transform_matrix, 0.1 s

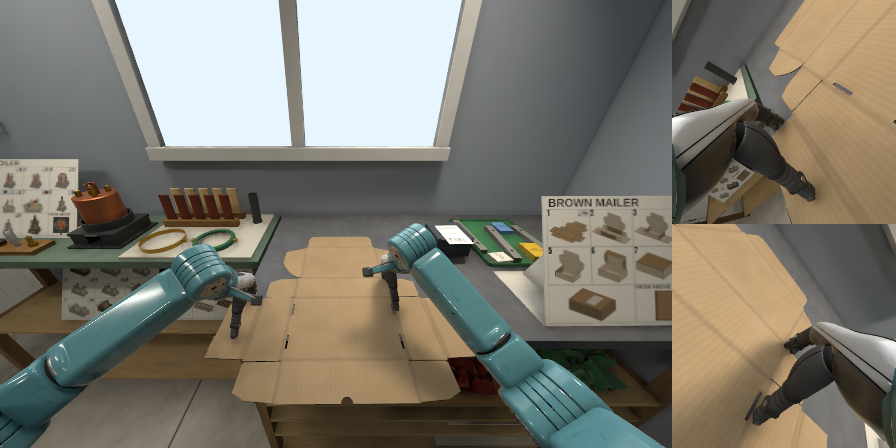R 658 -146 819, -6 -11 -99, 100 1 -6, 96, tips 15 -12 123, 21 105 124, 4 106 125. L 587 220 817, -6 10 -99, -100 -1 6, 96, tips 15 12 123, 21 -106 124, 5 -106 125. Base. Head 0 29. Camera 216 0 1259, 88 0 -48, 0 -100 0
right matrix: -0.013 0.998 -0.059 0.658 0.994 0.006 -0.107 -0.146 -0.106 -0.060 -0.993 0.819; gripper: 0.096; thumb: 0.015 -0.012 0.123; index: 0.021 0.105 0.124; middle: 0.004 0.106 0.125
left matrix: 0.000 -0.998 -0.062 0.587 -0.994 -0.007 0.105 0.220 -0.105 0.062 -0.993 0.817; gripper: 0.096; thumb: 0.015 0.012 0.123; index: 0.021 -0.106 0.124; middle: 0.005 -0.106 0.125
base: 0.000 0.000 0.000
head: -0.001 0.501

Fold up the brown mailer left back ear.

right matrix: -0.012 0.998 -0.062 0.663 0.994 0.005 -0.106 -0.153 -0.106 -0.063 -0.992 0.832; index: 0.021 0.106 0.125; middle: 0.004 0.107 0.125
left matrix: -0.002 -0.998 -0.064 0.592 -0.995 -0.005 0.104 0.220 -0.104 0.064 -0.993 0.830; middle: 0.005 -0.107 0.125
